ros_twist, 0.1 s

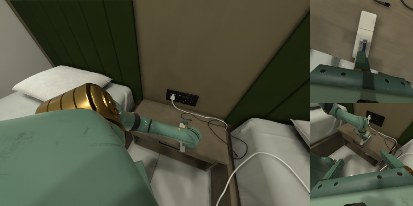R 453 -73 288, 13 85 -52, 97 1 26, 110. L 540 290 47, 25 34 -91, 80 -60 0, 0. Camera 240 75 680, 29 66 -69, 91 -41 0

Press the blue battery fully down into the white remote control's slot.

right_twist: {linear: {x: 0.000, y: 0.000, z: 0.000}, angular: {x: 0.00, y: 0.00, z: 0.00}}
right_gripper: {position: 0.110}
left_twist: {linear: {x: 0.004, y: 0.005, z: -0.018}, angular: {x: 0.00, y: 0.00, z: 0.00}}
left_gripper: {position: 0.000}
